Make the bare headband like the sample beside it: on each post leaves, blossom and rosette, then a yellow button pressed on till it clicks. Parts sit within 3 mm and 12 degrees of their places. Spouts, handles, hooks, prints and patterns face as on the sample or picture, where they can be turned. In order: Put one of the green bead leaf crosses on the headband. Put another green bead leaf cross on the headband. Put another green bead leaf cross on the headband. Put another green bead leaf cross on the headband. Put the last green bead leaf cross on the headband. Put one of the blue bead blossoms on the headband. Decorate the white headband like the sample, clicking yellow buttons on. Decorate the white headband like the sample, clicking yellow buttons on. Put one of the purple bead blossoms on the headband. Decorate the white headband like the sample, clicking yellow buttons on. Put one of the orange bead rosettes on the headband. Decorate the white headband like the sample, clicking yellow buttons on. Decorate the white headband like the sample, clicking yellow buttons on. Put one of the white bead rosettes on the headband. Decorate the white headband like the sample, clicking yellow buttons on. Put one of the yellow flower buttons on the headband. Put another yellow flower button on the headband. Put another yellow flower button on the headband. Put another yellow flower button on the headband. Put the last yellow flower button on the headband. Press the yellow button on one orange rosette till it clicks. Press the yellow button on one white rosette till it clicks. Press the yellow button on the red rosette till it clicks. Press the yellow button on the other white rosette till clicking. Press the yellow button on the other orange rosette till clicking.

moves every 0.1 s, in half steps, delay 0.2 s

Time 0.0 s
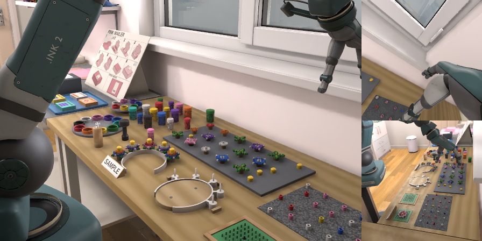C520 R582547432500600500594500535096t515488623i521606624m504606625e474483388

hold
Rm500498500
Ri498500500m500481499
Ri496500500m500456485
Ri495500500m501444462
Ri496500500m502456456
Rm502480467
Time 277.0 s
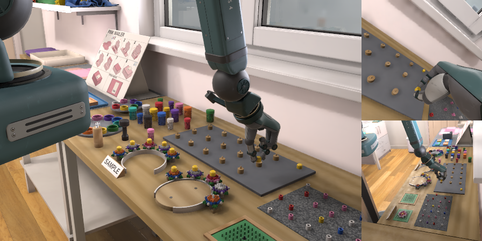C520 R544597454496599510589499545003t515534624i516560625m506544569e499462417

R420506446
R428512452500502503500
R449520467
R470522480
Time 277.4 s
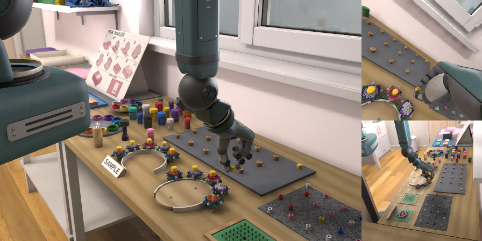C520 R527598442496599510590499545003t515534624i516560625m506544569e497458416

R486516491
hold
hold
hold
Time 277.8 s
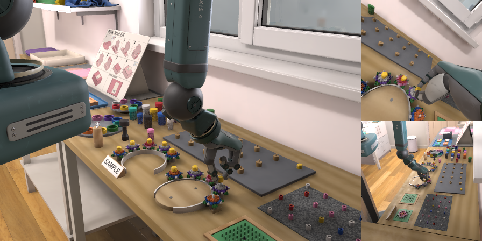C520 R521601439495599510590500544003t515534624i516560625m506544569e499461417

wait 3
R500504500
R499510502
R499512502
R500512500
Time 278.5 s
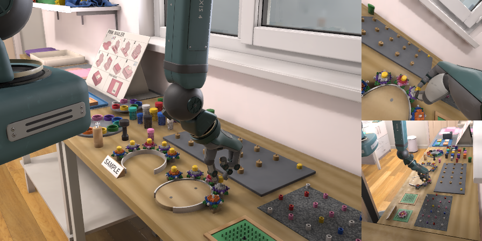C520 R521601439495599510590500544003t515534624i516560625m506544569e499461417

hold
hold
hold
hold
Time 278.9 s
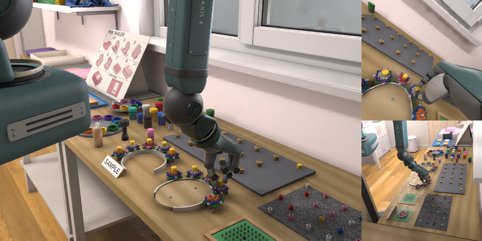C520 R521603439495599510590500544003t515534624i516560625m506544569e500463418

Rt500502500i500499500
Rt500501500i500499500
Rt500498500i500502500
Rt500495500i500504500
Ri500505500
Rt500496500m500500501
Ri499503500m500500502
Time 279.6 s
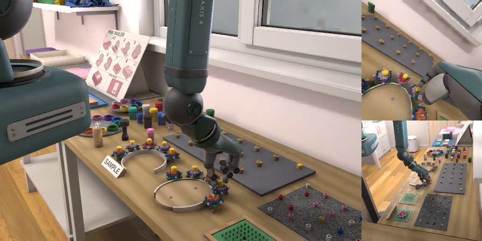C520 R521603439495599510590500544007t515531624i516562625m506544569e500463418

Rt500498500
R500494500m500500502
R500480500i500501500m500500502
R514470509m500500502
R537470521m500500502
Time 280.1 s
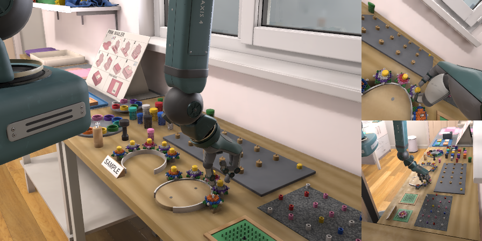C520 R521603439495599510590500544012t515528624i515566625m506544571e499463418

R562480535m500500502
R582490546500502500500
R592496552
R597498553
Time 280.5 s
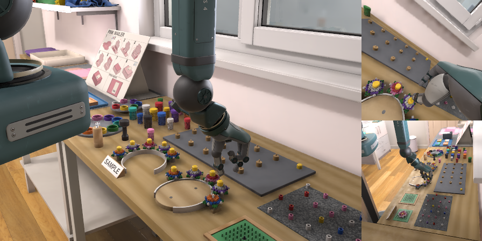C520 R528598443495599509590500544013t515527624i515567625m506543573e498458416

R597498553
R595498552501502498500
R595500552
R598502551
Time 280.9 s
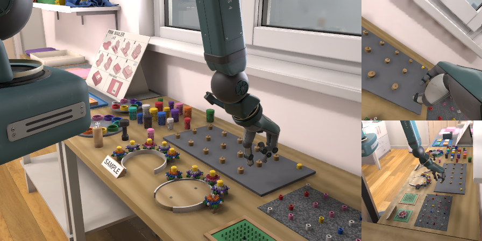C520 R547597454495599509590501543013t515527624i515567625m506543574e500462416

R594508550
R585520545501502498500
R562530535
R536534520
